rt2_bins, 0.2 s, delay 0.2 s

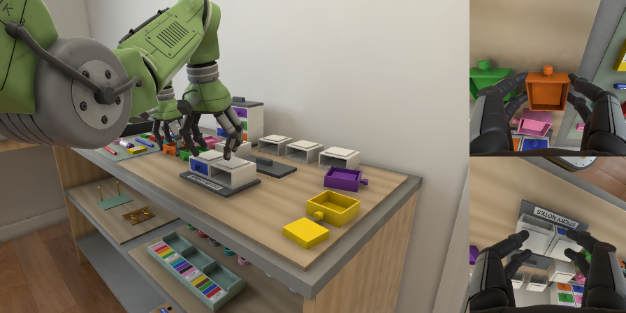R 436 -19 97, 19 8 -98, -39 92 0, 58, tips 18 -37 147, 18 37 147, -18 37 146, -18 -37 147. L 506 258 30, 12 1 -99, -7 100 0, 62, tips 18 39 147, 18 -39 147, -18 -39 147, -18 39 147. Base. Camera 56 -479 275, 66 69 -32, 72 -70 -2

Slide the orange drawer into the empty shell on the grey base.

0 139 101 128 133 120 155 140 128 127 128 128 128 128 128 128 128 128 128 128 127 128 141 128 128 128 159 128 128 128 128 128 128 128 128 128 128 128 128 128 128 128
